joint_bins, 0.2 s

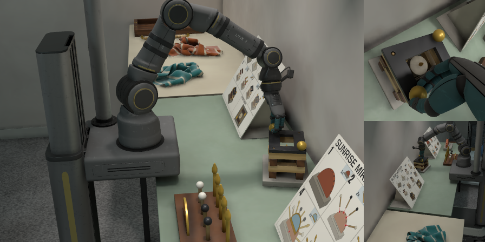R joints -23 24 -22 102 -10 55 93, 482 0 143, -3 34 -94, 10 -93 -35, 20, tips 13 24 104, 18 56 104, 3 57 105. Torso joints 555. Base. Camera 100 -1430 836, 6 91 -42, 100 -8 -3

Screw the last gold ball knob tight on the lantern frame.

122 139 119 115 145 152 191 16 128 128 128 128 128 128 128 128 128 128 128 128 128
